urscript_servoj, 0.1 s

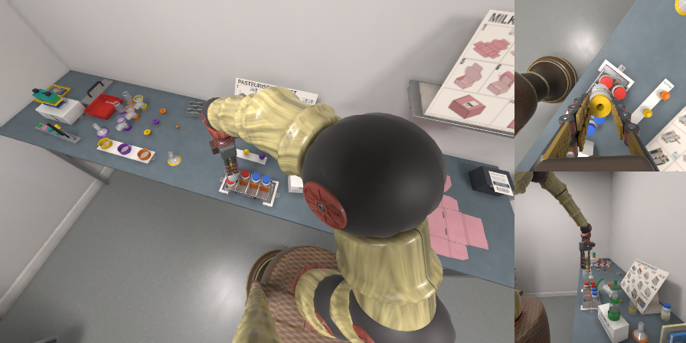R joints -53 5 28 93 0 53 -78, 358 428 246, 0 0 -100, 76 64 0, 35. Torso joints 283. Base. Camera 37 217 895, 45 14 -88, 30 -95 0
servoj([-0.9172, 0.0880, 0.4958, 1.6290, -0.0004, 0.9274, -1.3536])
rq_move(187)
set_torso([0.283])
set_base([0.000, 0.000, 0.0000])

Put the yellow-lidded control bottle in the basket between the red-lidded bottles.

servoj([-0.8939, 0.0698, 0.5121, 1.6606, 0.0001, 0.8992, -1.3685])
rq_move(196)
